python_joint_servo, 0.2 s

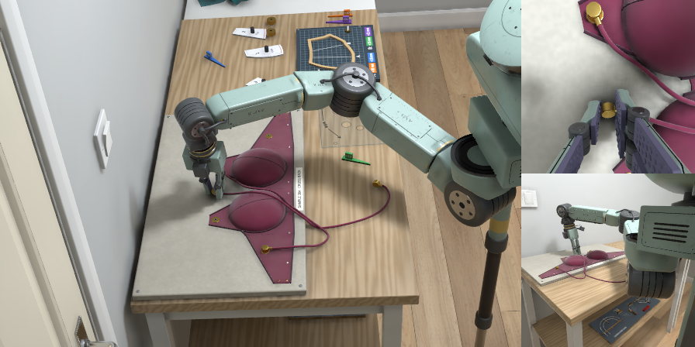R joints 60 107 -90 75 -83 102 127, 760 -262 39, -8 -20 -98, -92 38 0, 15. Torso joints 574. Base. Camera 798 1261 1366, -7 -76 -65, -98 16 -8
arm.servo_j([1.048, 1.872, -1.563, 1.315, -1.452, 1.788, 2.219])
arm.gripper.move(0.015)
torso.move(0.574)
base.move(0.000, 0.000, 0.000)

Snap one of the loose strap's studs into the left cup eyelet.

arm.servo_j([1.047, 1.875, -1.561, 1.317, -1.453, 1.789, 2.202])
arm.gripper.move(0.013)
